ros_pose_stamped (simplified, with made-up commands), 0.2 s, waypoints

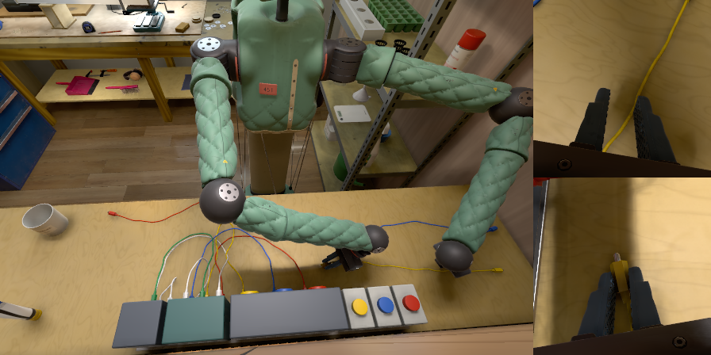R 695 163 998, 13 -56 -82, -97 -22 0, 15. L 714 598 1035, -14 56 -82, 97 24 0, 25. Base. Camera 928 -90 1909, -57 4 -82, 5 100 2
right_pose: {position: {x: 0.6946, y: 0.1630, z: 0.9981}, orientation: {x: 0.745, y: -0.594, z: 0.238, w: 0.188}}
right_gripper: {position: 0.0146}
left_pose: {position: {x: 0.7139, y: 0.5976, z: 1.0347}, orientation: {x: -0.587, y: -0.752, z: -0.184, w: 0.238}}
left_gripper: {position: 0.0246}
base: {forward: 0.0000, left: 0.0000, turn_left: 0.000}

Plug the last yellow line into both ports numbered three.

right_pose: {position: {x: 0.6657, y: 0.1208, z: 1.0250}, orientation: {x: 0.748, y: -0.590, z: 0.239, w: 0.188}}
right_gripper: {position: 0.0004}
left_pose: {position: {x: 0.7137, y: 0.5971, z: 1.0351}, orientation: {x: -0.587, y: -0.752, z: -0.184, w: 0.238}}
